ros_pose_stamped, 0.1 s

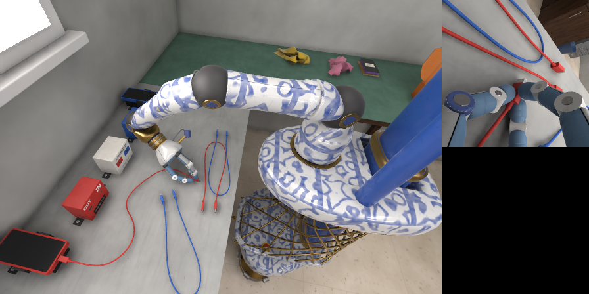R 438 119 816, -78 30 -55, 4 91 42, 6, tips 0 -9 145, 10 6 147, -9 9 147. Base. Camera 297 497 1447, 9 -64 -76, -98 -19 5
pose: {position: {x: 0.4385, y: 0.1186, z: 0.8155}, orientation: {x: 0.074, y: -0.879, z: -0.204, w: 0.426}}
gripper: {position: 0.0063}
thumb: {thumb_x: 0.0000, thumb_y: -0.0089, thumb_z: 0.1452}
index: {index_x: 0.0102, index_y: 0.0063, index_z: 0.1472}
middle: {middle_x: -0.0090, middle_y: 0.0088, middle_z: 0.1468}
base: {forward: 0.0000, left: 0.0000, turn_left: 0.000}

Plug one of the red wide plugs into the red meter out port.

pose: {position: {x: 0.4392, y: 0.1187, z: 0.8282}, orientation: {x: 0.069, y: -0.880, z: -0.203, w: 0.423}}
gripper: {position: 0.0000}
thumb: {thumb_x: 0.0000, thumb_y: -0.0019, thumb_z: 0.1413}
index: {index_x: 0.0072, index_y: 0.0041, index_z: 0.1461}
middle: {middle_x: -0.0035, middle_y: 0.0017, middle_z: 0.1428}
base: {forward: 0.0000, left: -0.0001, turn_left: 0.000}
